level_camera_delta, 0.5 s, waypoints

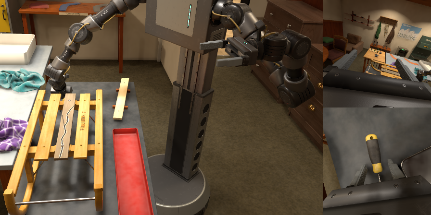R -492 1005 1585, -1 88 47, 100 0 2, 60. L 178 349 858, -95 7 -29, -29 -1 96, 110. Base. Camera 1744, 5 54 84, 100 -8 0

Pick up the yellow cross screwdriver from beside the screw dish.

R500500500500500500446 L500500500 B500500500
